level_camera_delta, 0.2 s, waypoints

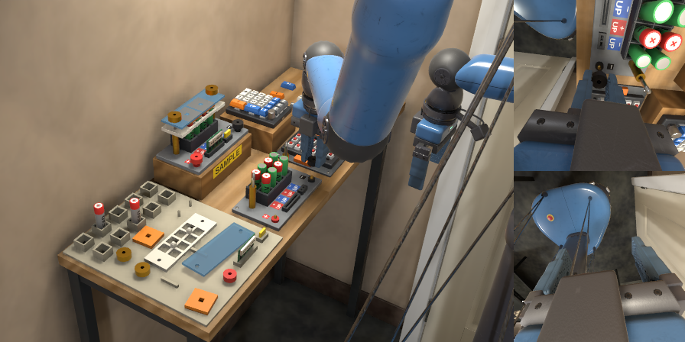R 363 777 1067, 0 100 0, 58 0 82, 94. L 144 804 1138, 0 100 -1, -82 0 57, 23. Base. Camera 876, 2 60 80, 100 -3 0

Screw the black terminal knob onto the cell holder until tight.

R500500499 L500505500501500500497
